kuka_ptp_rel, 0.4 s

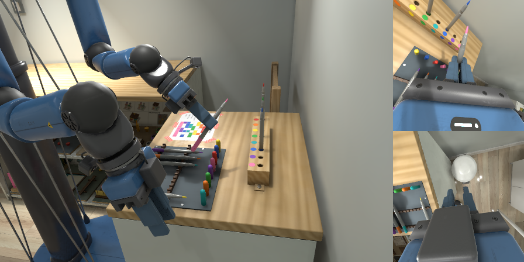R joints 21 5 103 7 -89 -20, 510 -352 913, 34 0 -94, 0 -100 0, 24. L joints -39 6 98 -23 -64 -111, 542 -56 948, 71 -12 -70, 28 -86 43, 10. Torso joints 757. Base. Camera 676 -674 1273, -24 85 -48, 97 22 -9

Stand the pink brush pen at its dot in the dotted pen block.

L: PTP_REL {A1 -2.02, A2 4.30, A3 -11.37, A4 -15.87, A5 11.57, A6 1.57}
L: GRIP(0.0)
